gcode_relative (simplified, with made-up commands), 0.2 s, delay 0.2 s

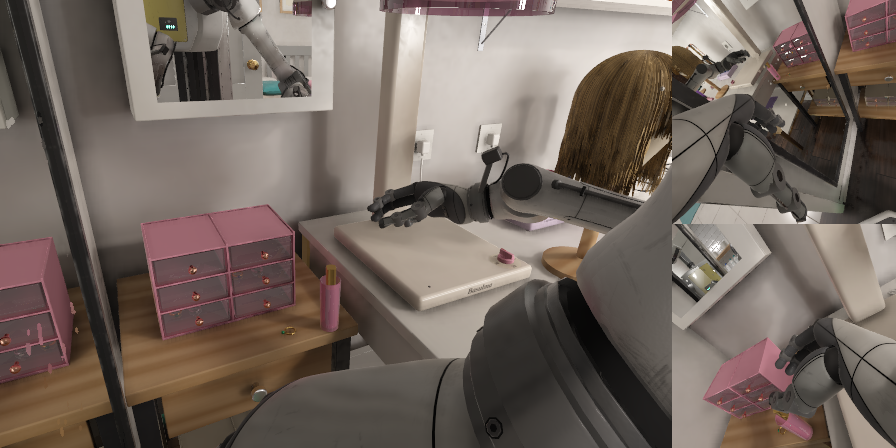R 433 -588 916, 79 50 -34, 51 -86 -7, 32, tips 15 26 134, 26 74 135, 6 75 135, -11 43 72. L 336 -31 973, 0 0 -100, -100 0 0, 104, tips 9 10 133, 25 -112 135, 7 -113 135, -11 -113 131. Camera 310 71 1198, 27 -87 -41, -95 -31 3

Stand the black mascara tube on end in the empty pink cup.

M2
